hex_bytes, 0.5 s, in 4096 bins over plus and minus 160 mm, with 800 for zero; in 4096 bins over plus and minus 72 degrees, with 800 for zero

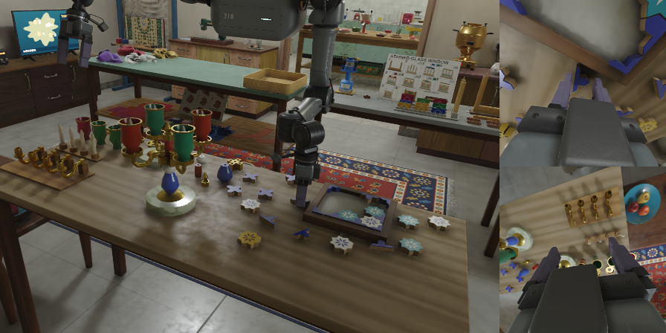R -549 248 1255, -13 95 -28, -86 3 51, 94. L 187 576 1027, 0 100 0, -15 0 -99, 42. Base. Camera 605, 2 42 91, 100 -6 0

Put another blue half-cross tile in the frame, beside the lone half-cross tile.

8008008008008008000007FD7F9829800800800BA7800800800
